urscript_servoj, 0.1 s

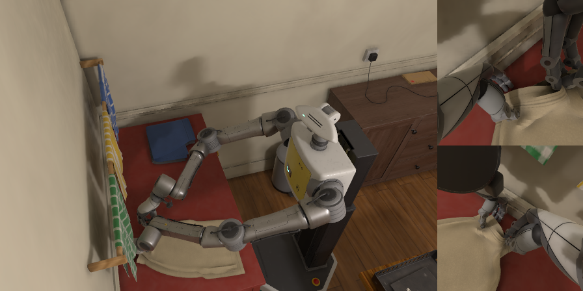R joints 63 28 -61 78 43 -63 60, 789 -31 884, -5 15 -99, 99 13 -3, 0, tips 20 55 130, 27 63 137, 7 61 136, -12 53 132. L joints 74 15 -73 35 78 -45 25, 857 52 822, -16 -15 -98, -96 24 12, 54, tips 13 -16 134, 25 -85 135, 7 -86 135, -12 -86 132. Torso joints 710. Base. Camera 672 841 2328, -15 -66 -74, -97 22 0
servoj([1.1043, 0.4866, -1.0702, 1.3661, 0.7528, -1.0920, 1.0420]) # right
rq_move(255) # right
set_thumb([0.020, 0.055, 0.130]) # right
set_index([0.027, 0.063, 0.137]) # right
set_middle([0.007, 0.061, 0.136]) # right
set_ring([-0.012, 0.053, 0.132]) # right
servoj([1.2966, 0.2661, -1.2716, 0.6151, 1.3670, -0.7901, 0.4349]) # left
rq_move(123) # left
set_thumb([0.013, -0.016, 0.134]) # left
set_index([0.025, -0.085, 0.135]) # left
set_middle([0.007, -0.086, 0.135]) # left
set_ring([-0.012, -0.086, 0.132]) # left
set_torso([0.710])
set_base([0.000, 0.000, 0.0000])

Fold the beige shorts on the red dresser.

servoj([1.1042, 0.4866, -1.0703, 1.3650, 0.7542, -1.0912, 1.0403]) # right
set_thumb([0.022, 0.079, 0.116]) # right
set_index([0.021, 0.037, 0.125]) # right
set_middle([0.006, 0.048, 0.129]) # right
servoj([1.2882, 0.2833, -1.2706, 0.6527, 1.3513, -0.7913, 0.4595]) # left
rq_move(124) # left
set_thumb([0.012, -0.016, 0.134]) # left
set_base([0.000, 0.000, -0.0001])
